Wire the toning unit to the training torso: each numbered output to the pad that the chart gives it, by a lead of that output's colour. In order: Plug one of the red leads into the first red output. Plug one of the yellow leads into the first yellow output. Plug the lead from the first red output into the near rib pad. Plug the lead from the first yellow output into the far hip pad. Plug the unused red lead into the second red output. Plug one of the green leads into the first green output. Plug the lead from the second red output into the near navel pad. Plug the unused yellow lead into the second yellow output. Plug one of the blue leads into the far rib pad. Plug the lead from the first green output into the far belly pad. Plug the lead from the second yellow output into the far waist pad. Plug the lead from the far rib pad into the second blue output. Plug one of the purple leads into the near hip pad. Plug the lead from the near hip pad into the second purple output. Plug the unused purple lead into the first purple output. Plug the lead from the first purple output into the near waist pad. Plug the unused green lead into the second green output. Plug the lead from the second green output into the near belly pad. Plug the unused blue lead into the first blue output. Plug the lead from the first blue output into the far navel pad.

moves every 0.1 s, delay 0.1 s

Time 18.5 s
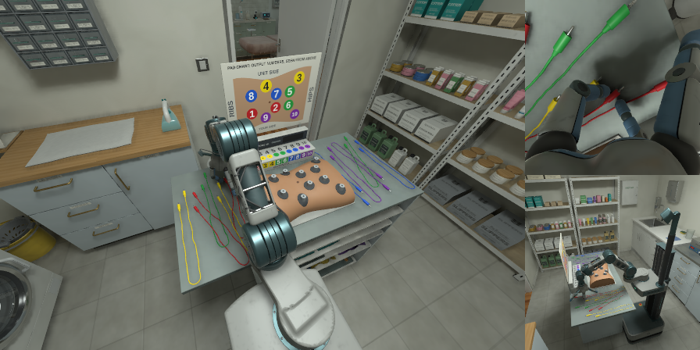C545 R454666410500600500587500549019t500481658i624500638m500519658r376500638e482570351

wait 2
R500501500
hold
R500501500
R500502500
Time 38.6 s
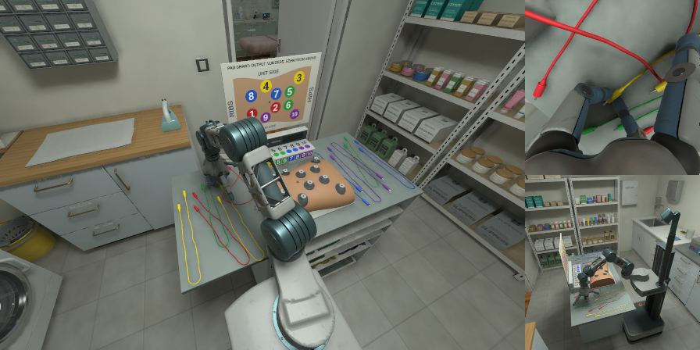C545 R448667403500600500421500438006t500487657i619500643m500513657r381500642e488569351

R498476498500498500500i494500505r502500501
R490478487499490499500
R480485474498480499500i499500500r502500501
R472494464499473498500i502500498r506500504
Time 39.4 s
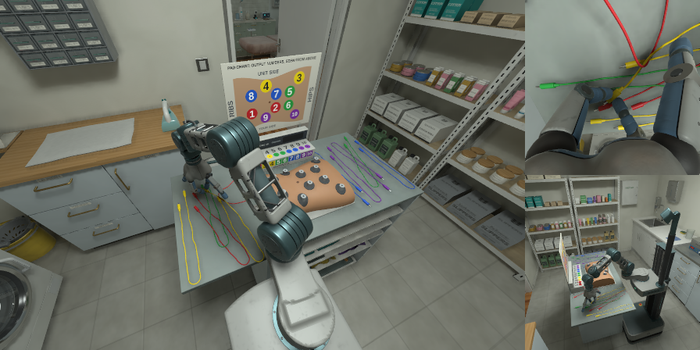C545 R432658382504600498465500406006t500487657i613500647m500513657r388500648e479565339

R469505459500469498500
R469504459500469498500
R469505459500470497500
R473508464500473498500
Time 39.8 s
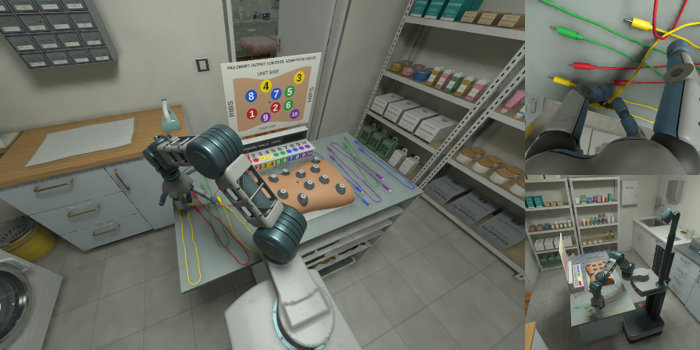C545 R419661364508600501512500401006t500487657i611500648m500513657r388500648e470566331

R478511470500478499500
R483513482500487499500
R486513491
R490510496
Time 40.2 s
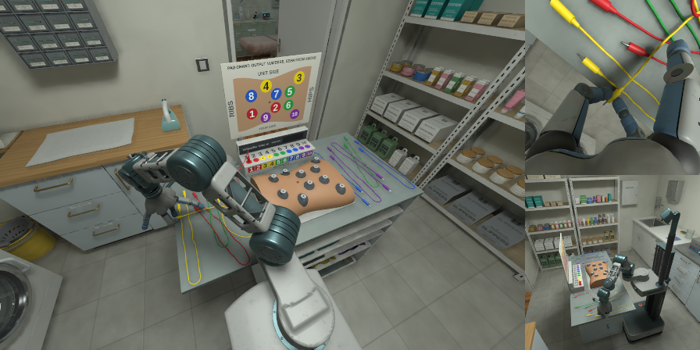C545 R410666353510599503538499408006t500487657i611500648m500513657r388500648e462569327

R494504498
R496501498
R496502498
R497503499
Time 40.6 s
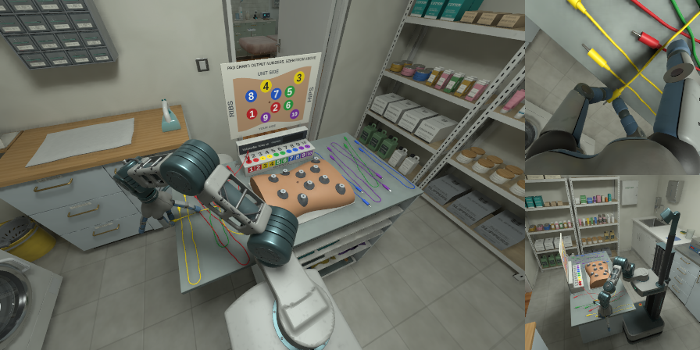C545 R407667352510599503538499407006t500487657i611500648m500513657r388500648e460571326

R499503500
R501503500
R501504500t500503499
R501505500
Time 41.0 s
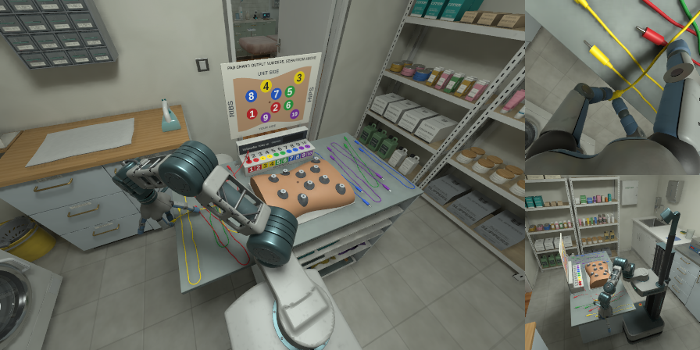C545 R407668352510599503538499407005t500487657i611500648m500512657r388500648e460571326

R501506501
R501506501
R502505501
R506503502
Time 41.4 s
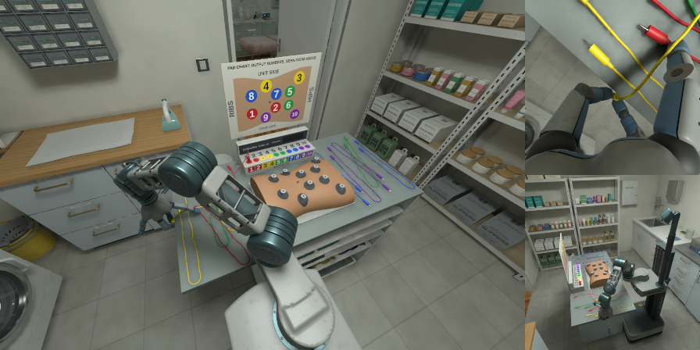C545 R406671352510599503538499407006t500487658i611500648m500512657r388500648e459572327

R509501504
hold
hold
hold
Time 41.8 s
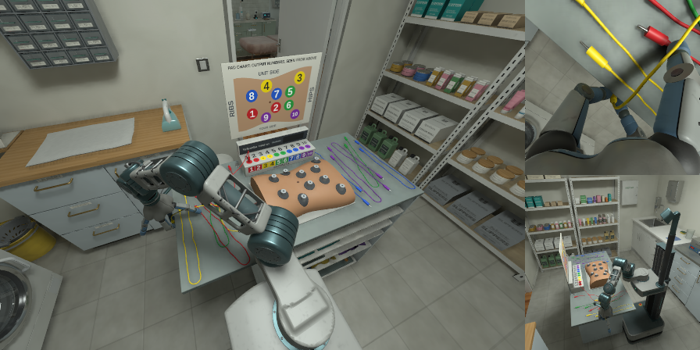C545 R408671352509599503538500408007t500487658i611500648m500513658r388500648e461571327

R506499503
hold
hold
hold
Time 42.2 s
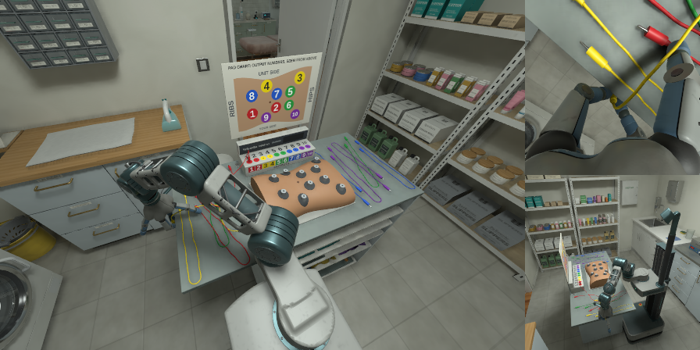C545 R408671352509600503538500408007t500486658i611500648m500513658r388500648e461571327

Rt500509495i501500500m500488493
R504499502t500515491i498500501m500478487r502500501
R499495500500501500500t500519489i494500504m500473483r504500502
R493488497500501501500t500518489i493500504m500472482r505500503
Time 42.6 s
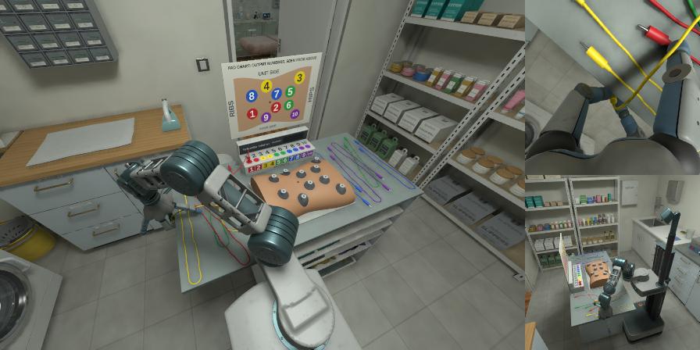C545 R408671352510599503538499408005t500488657i611500648m500513657r390500649e461571327

R493473498498501505500t500518489i493500504m500471481r507500504
R498461501497504508500t500514492i492500504m500478486r508500504
R516464514498518507500t500511494i493500504m500482489r508500504
R529474525499531504500t500513492i495500503m500479487r506500503
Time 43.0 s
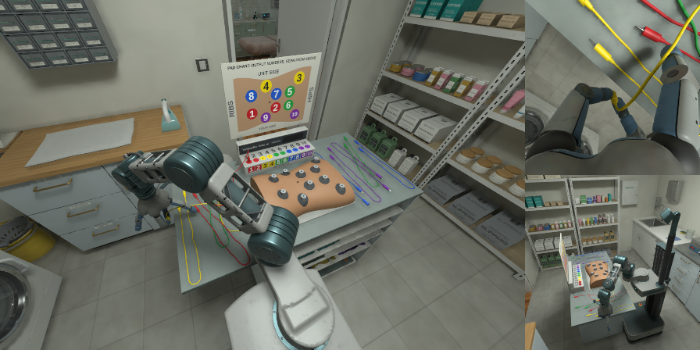C545 R406659352502600501532500405005t500488657i602500653m500512657r397500653e469565327

R535482531499538501500t500515491i497500502m500476485
R536484532499539500500t500517490m500473483
R537485532500539500500t500519489m500471480
R537487532500539499500i499500500
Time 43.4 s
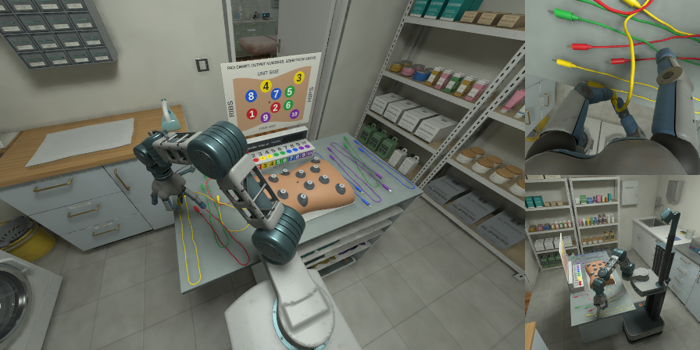C545 R421651365499600500477500403005t500488657i598500656m500512657r402500655e481559331

R537487532500540499500
R537486532500540500500
R537485532500539500500
R536485531499539500500
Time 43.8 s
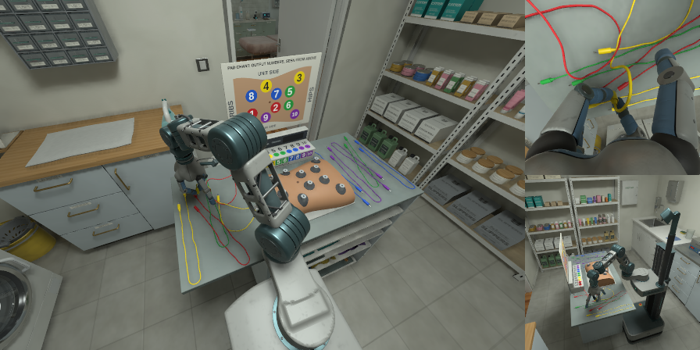C545 R437645379499600500427500432004t500489656i597500656m500512657r402500655e490557334

R536486531499539499500
R536486532500539499500
R536486532500539500500
R536486531500539500500
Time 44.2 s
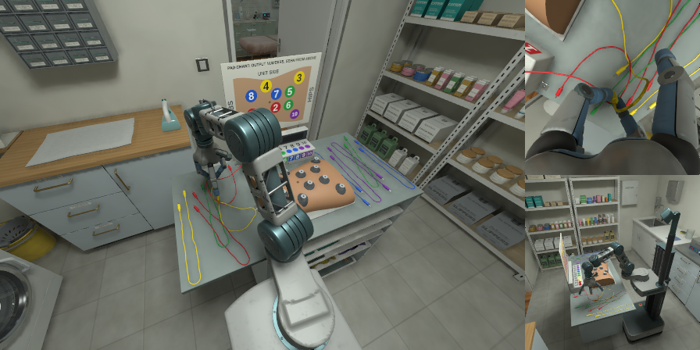C545 R452639393500600500401500484004t500489656i597500656m500512657r402500655e497556338

R537487531500539500500
R536487531500540499500
R536488532500540499500
R536489532500539500500
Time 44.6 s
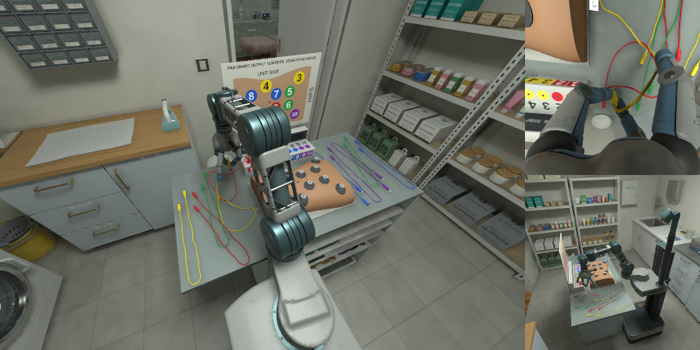C545 R468633406500600500409500542004t500489656i597500656m500512657r402500655e501558344

R536491531500539500500
R537493531500539500500
R536497532501539500500
R536501532501539499500
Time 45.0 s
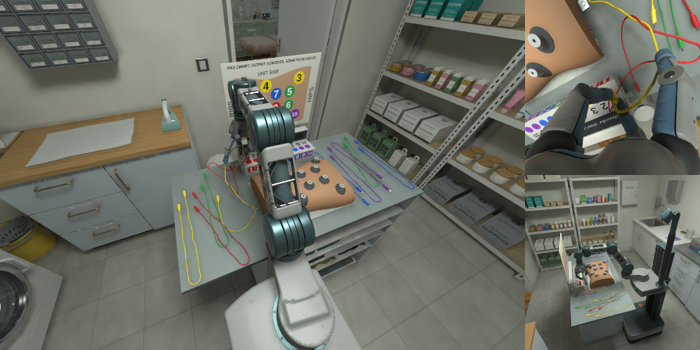C545 R484629420499600500448500585004t500489656i597500656m500512657r402500655e506562352

R534506530500537500500
R530512526500533500500
R521521518500523500500
R510527509501511501500
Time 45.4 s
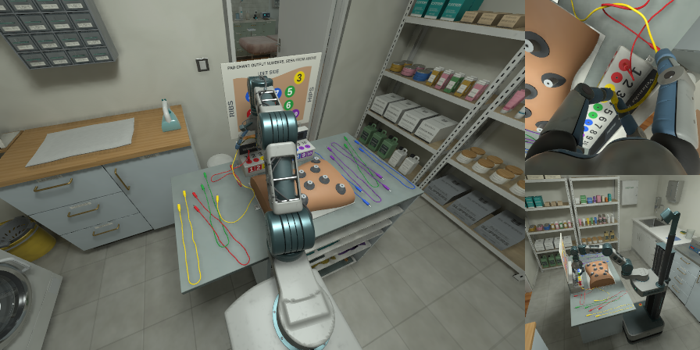C545 R498633432500600500497500600004t500489656i597500656m500512657r402500655e510570361

R505524504501504506500
R506516502500501511500
R506509500499500511500
R503503498
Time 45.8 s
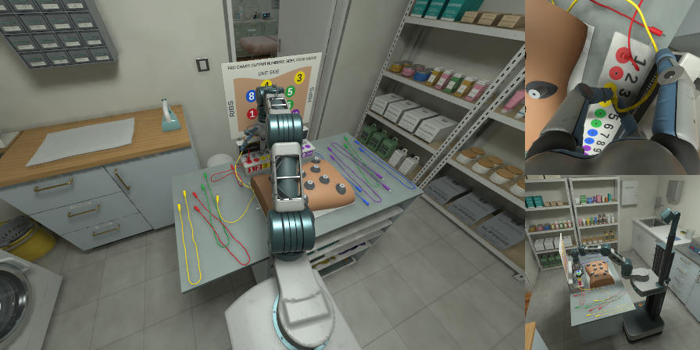C545 R500642434490600500504501600004t500489656i597500656m500512657r402500655e518573365

hold
R498499498500499501500t500516491m500475484r501500501
Rt500510495i499500501m500483491r502500501
R501501500t500508496m500486492
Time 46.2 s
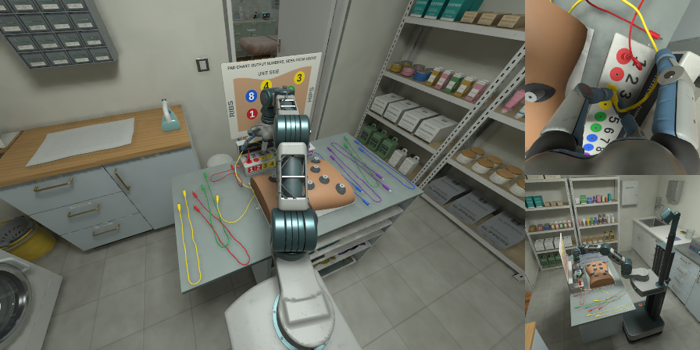C545 R500642433487599499504501600005t500488657i597500656m500512657r402500656e520573365

Rr501500500
hold
Ri501500499r499500500
R500501500
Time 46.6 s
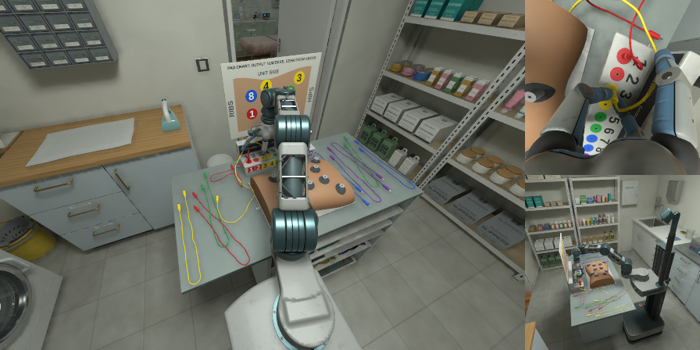C545 R500642433487599499503501600005t500488657i596500657m500513658r404500656e520573365

R501504499501500500500
R502505499
R501504499t500510495m500484491
R501503500t500509496m500485492
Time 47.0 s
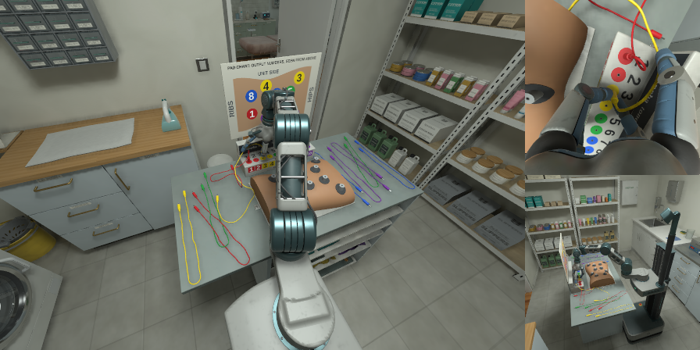C545 R501644433487599500503501600005t500488657i597500656m500513658r403500656e519571364

R500503500500500499500
R500502500
hold
hold
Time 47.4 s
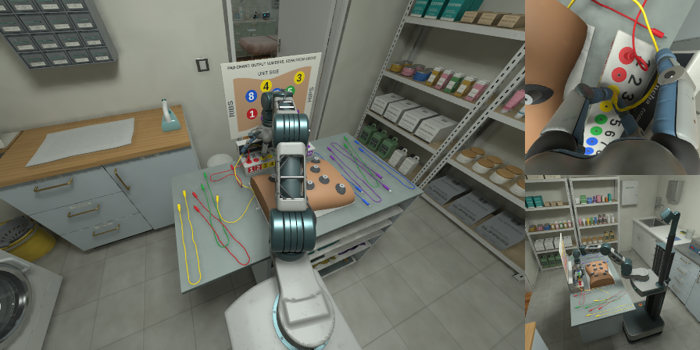C545 R501645433487599500503501600006t500488657i597500656m500513658r403500656e518571363

hold
hold
hold
R500502500t500510494m500484491
R500505500500500501500t500511494m500482490
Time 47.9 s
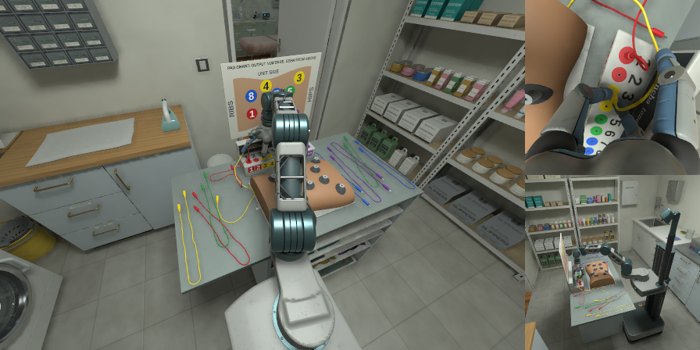C545 R501645433487599500503501600006t500488657i597500656m500513658r403500656e518571363

R499506500
R499506500t500512494m500480489
R499508500t500514492m500477486
R499509499t500517490m500473483
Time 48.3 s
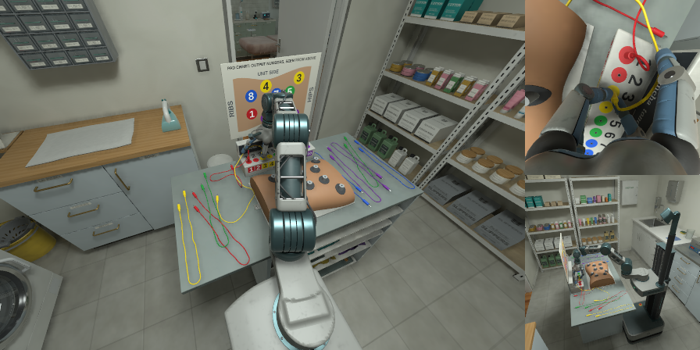C545 R501647433487599500503500600005t500488657i597500656m500513657r403500656e518571364

R499508499t500519488m500470480
R499510500t500520487m500468477
R499511500t500522486m500465474
R499512499t500522486
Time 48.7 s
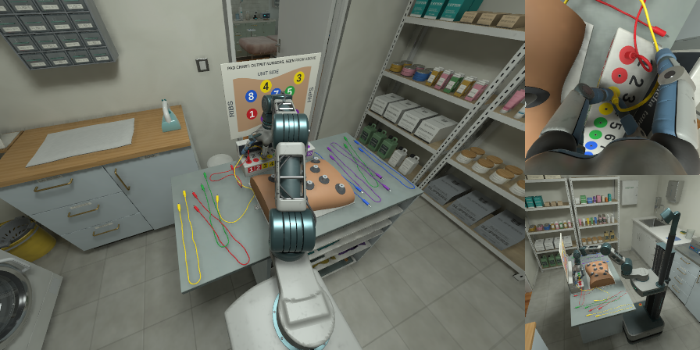C545 R501648434486599501503500600003t500489656i597500656m500512657r403500656e518571364

R498512499
R498507499
R498504499
R498501499
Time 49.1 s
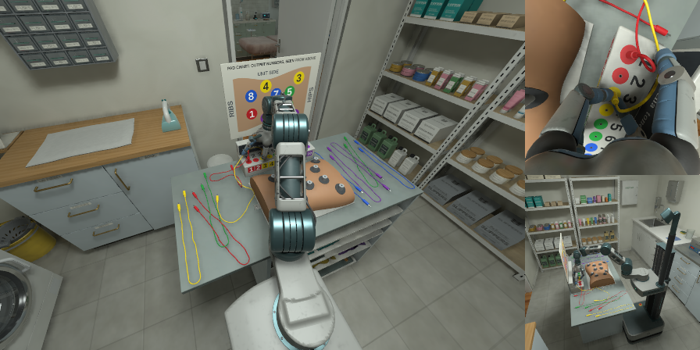C545 R501649433486599501503500600003t500489656i597500656m500512657r403500656e518571364

R498498499
R498497499
R498497499
hold
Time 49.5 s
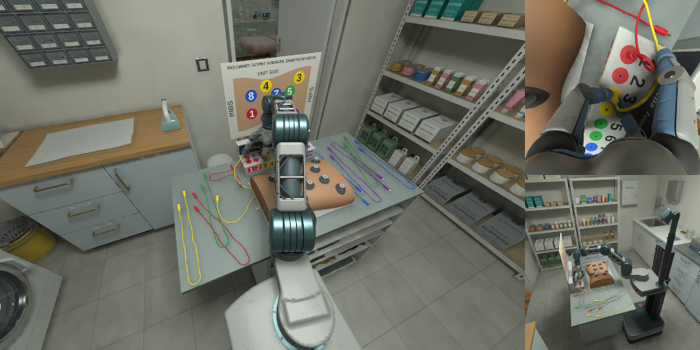C545 R501649433487599500503501600004t500489656i597500656m500512657r403500656e518571363

hold
R500499499500500500500
hold
hold
hold
R500500500
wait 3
Rt500521486m500466475r499500499
Rt500514491i508500496m500475483r492500495
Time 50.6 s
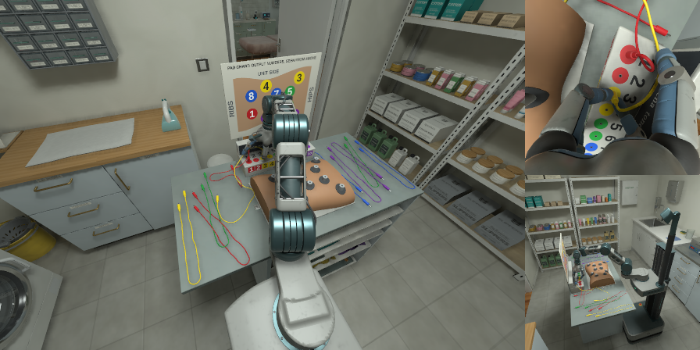C545 R501649433487599500504501600004t500489656i597500656m500512657r403500656e518572364

Rt500501498i518500489m500494495r481500489
Rt500493501i525500484m500506500r481500488
R500499499t500492501i518500487m500507500r486500490
Rt500493502i511500491m500507501r490500492
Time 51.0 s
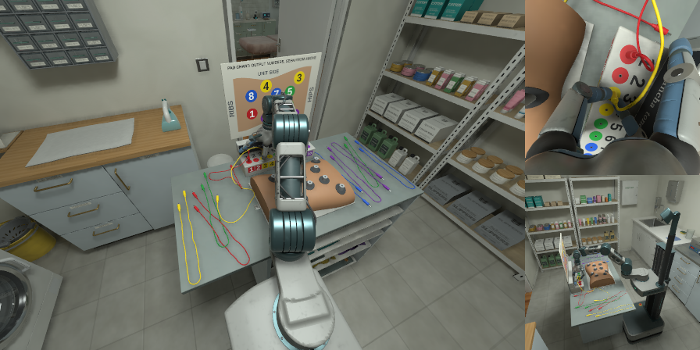C545 R501649433487599500503501600014t500483657i620500642m500516657r383500645e518572364

R500496500t500497501m500504501r493500494
R499481500500499498500m500501500r495500495
R497467499500498495500t500501500
R492465496501496493500
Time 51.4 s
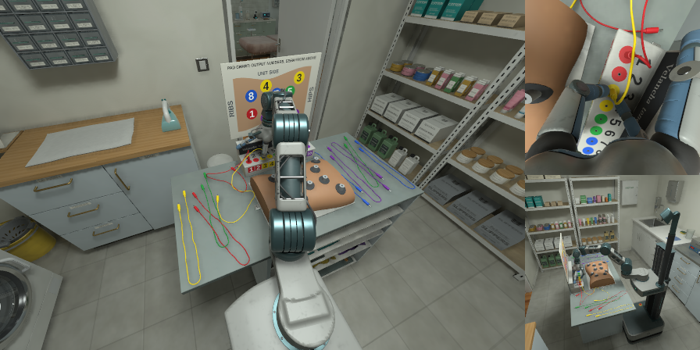C545 R501641433490599500502500600020t500480658i624500638m500520657r377500639e517571363

R489469494501493491500
R479476487500487492500
R465489476500476496500
R455499469500467498500
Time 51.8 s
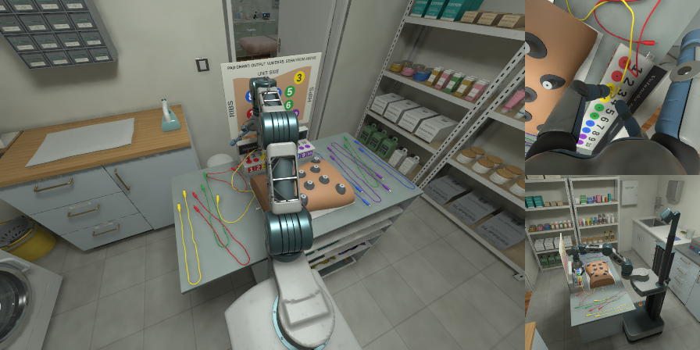C545 R492631427499600500481500598019t500481658i624500638m500519657r376500638e507565356

R451502466500464499500
R450503466500464499500
R451503466500464500500
R452506466499464500500
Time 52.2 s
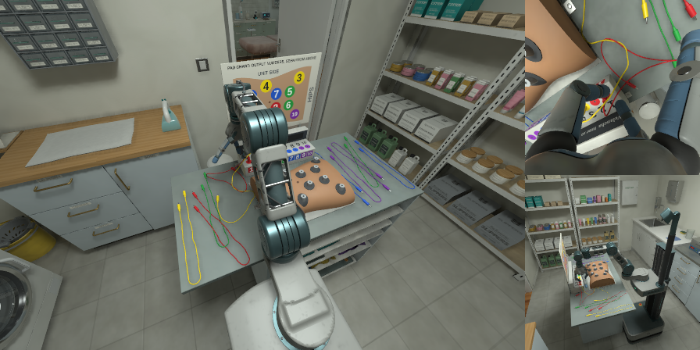C545 R471633413500600500433499574019t500481658i624500638m500519657r376500638e498560346

R452512467499465500500
R456518471497468502500
R466523478490475505500
R479523487485484506500
